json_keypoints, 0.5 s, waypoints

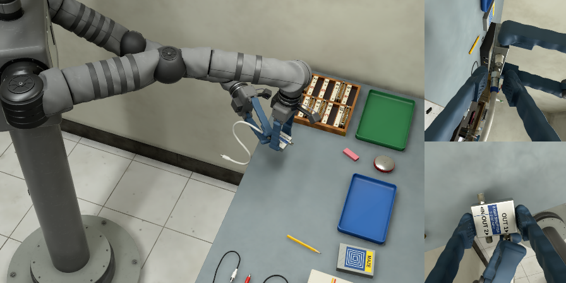R 718 -221 925, -3 3 -100, -72 -70 0, 54. L 681 -202 923, 23 -96 -17, 13 -14 98, 21. Camera 243 -1366 2241, 15 66 -74, 98 -21 2
{"right": {"points": [721.9, -224.2, 1045.0, 744.8, -195.2, 925.1, 692.1, -246.5, 925.1]}, "left": {"points": [652.9, -87.3, 942.5, 683.4, -205.1, 942.5, 678.0, -199.6, 902.7]}}

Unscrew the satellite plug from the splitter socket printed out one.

{"right": {"points": [721.9, -224.0, 1045.5, 741.2, -198.3, 925.6, 695.6, -242.8, 925.7]}, "left": {"points": [644.8, -94.0, 971.6, 669.3, -208.4, 938.1, 679.9, -189.0, 904.1]}}
